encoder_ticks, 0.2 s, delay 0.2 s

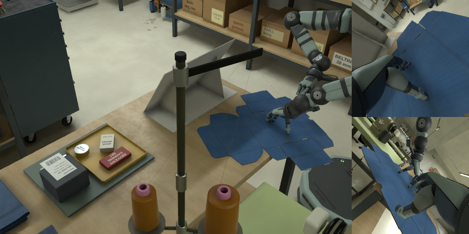R joints 81 50 51 141 -40 54 -121, 410 -57 875, 40 26 -88, 76 45 48, 42, tips 13 1 101, 13 74 97, 6 37 63, -8 34 55. L joints 107 13 40 76 6 -29 -84, 560 23 839, 0 1 -100, -19 98 1, 81, tips 13 8 104, 18 -86 105, 3 -88 105, -10 -88 102. Torso joints 692. Base. Camera 1305 1029 1808, -23 -76 -61, -96 30 -1
2970,2617,2625,3652,1593,2667,668,42,13,1,101,13,74,97,6,37,63,-8,34,55,3263,2198,2500,2907,2122,1721,1090,81,13,8,104,18,-86,105,3,-88,105,-10,-88,102,692,0,0,2048

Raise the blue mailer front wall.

2864,2592,2646,3647,1432,2653,492,32,13,8,92,13,68,92,6,36,62,-8,34,55,3263,2198,2500,2908,2122,1721,1090,81,12,8,104,18,-87,105,3,-87,105,-10,-88,102,692,0,0,2048
